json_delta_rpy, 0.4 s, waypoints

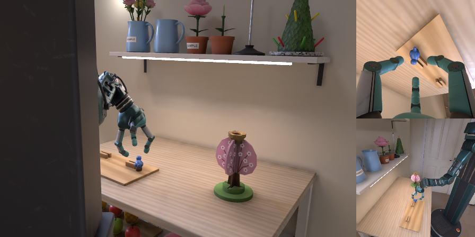R 541 -87 947, 24 -9 -97, 34 94 0, 60, tips 0 -39 152, 33 19 152, -33 19 152. Base. Camera -442 -185 1273, 97 -5 -22, -4 -100 2

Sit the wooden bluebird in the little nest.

{"arm": {"position": {"x": 10.7, "y": -8.8, "z": -53.9}, "rotation": {"roll": 0.0, "pitch": 0.0, "yaw": -4.5}, "thumb": {"thumb_x": 0.0, "thumb_y": 0.5, "thumb_z": 0.0}, "index": {"index_x": -0.3, "index_y": -0.1, "index_z": -0.1}, "middle": {"middle_x": 0.0, "middle_y": 0.1, "middle_z": -0.1}}}
